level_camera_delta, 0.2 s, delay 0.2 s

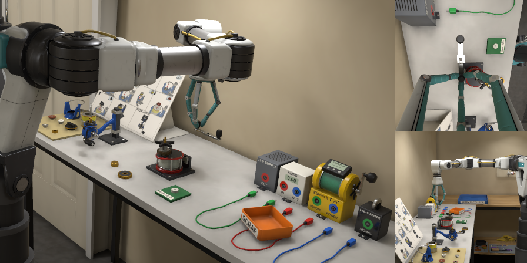R 51 545 1619, 0 100 -2, -97 -1 -24, 11, tips 0 -11 198, 11 7 199, -11 6 198. Base. Camera 715, 3 33 94, 100 -9 0

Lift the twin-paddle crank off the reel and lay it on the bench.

R588564499498504498504t500519493i474485488m525485488 B500500500
